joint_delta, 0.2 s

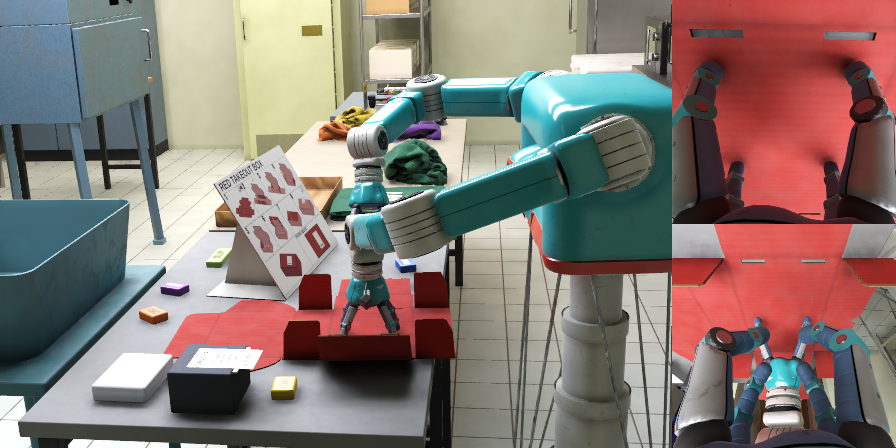R joints 76 53 -78 106 95 -61 -70, 434 -115 153, -1 36 -93, -71 65 26, 40, tips 0 -27 123, 27 0 123, 0 27 123, -26 0 123. L joints 71 19 -85 79 74 -74 -58, 434 32 12, 0 0 -100, 69 72 0, 126, tips 0 73 123, 73 0 123, 0 -73 123, -73 0 123. Torso joints 486. Base. Camera 333 1661 714, 9 -96 -28, -100 -8 -4

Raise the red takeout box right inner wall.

R502551511509528466461501i500500500m500500500r500500500 L490491493484495510496491t500496502i493500503m500503501r504500502 B500500500
